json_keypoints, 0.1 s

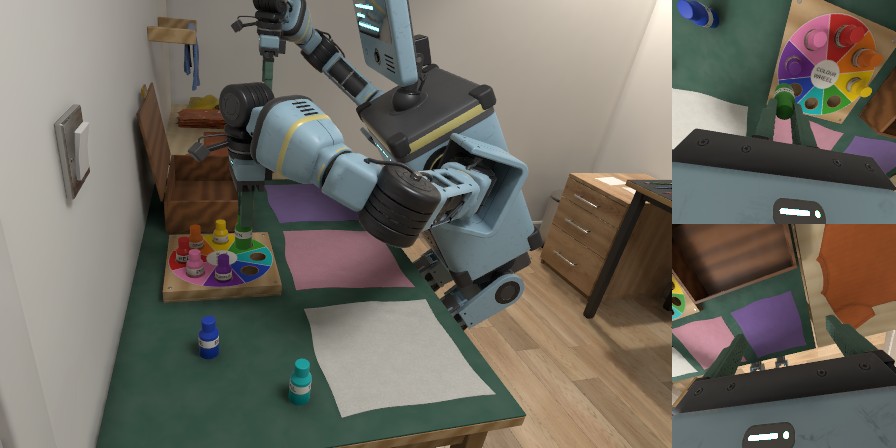R 468 -249 321, 0 0 -100, 0 -100 0, 110. L 532 284 167, 0 0 -100, 13 -99 0, 21. Base. Camera 547 1063 551, -21 -87 -44, -98 19 11
{"right": {"points": [468.2, -248.9, 441.3, 468.3, -183.9, 321.3, 468.2, -313.9, 321.3]}, "left": {"points": [531.1, 284.0, 286.7, 534.3, 264.3, 166.6, 528.8, 304.6, 166.7]}, "base": [0.0, 0.0, 0.000]}

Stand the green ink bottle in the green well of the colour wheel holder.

{"right": {"points": [468.0, -249.0, 440.9, 468.1, -184.0, 320.9, 468.0, -314.0, 320.9]}, "left": {"points": [528.1, 241.5, 286.2, 530.0, 224.5, 166.2, 526.8, 259.4, 166.3]}, "base": [-0.2, 0.0, 0.000]}
